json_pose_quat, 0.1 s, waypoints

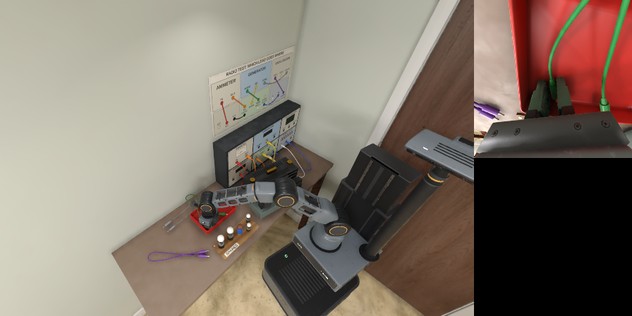R 543 -332 16, 1 0 -100, -83 -56 -1, 16. Base. Camera 758 255 1039, -39 -62 -68, -85 52 1
{"arm": {"position": [0.543, -0.332, 0.016], "rotation": [0.002, -0.884, 0.468, -0.003], "gripper": 0.016}, "base": [0.000, 0.000, 0.000]}

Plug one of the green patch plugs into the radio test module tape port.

{"arm": {"rotation": [0.003, -0.882, 0.470, -0.003], "gripper": 0.000}, "base": [0.000, 0.000, 0.001]}
